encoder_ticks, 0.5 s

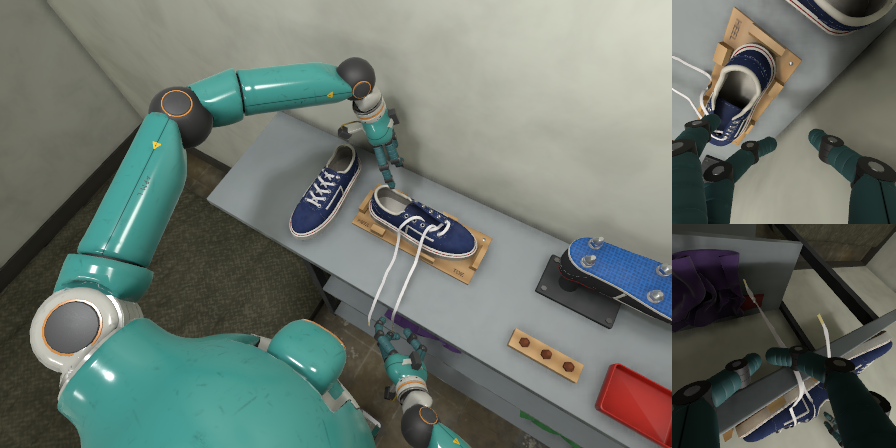R joints 19 53 -70 126 -23 -40 7, 306 -72 754, 62 55 -56, -33 83 45, 30, tips 0 -32 145, 12 -8 133, -12 37 146. L joints 98 43 -94 65 -65 59 68, 608 105 942, 13 -29 -95, 85 53 -4, 60, tips 0 34 146, 12 -72 146, -12 -15 147. Torso joints 484. Base. Camera 144 -131 1693, 31 31 -90, 54 -84 -10
2263,2649,1247,3484,1784,1598,2124,30,0,-32,145,12,-8,133,-12,37,146,3162,2538,975,2786,1309,2722,2818,60,0,34,146,12,-72,146,-12,-15,147,484,0,0,2048

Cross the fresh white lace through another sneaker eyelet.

2292,2624,1237,3472,1815,1575,2109,30,0,-32,145,12,-8,133,-12,38,146,3162,2538,975,2786,1309,2722,2817,60,0,34,145,12,-72,146,-12,-15,147,484,0,0,2048
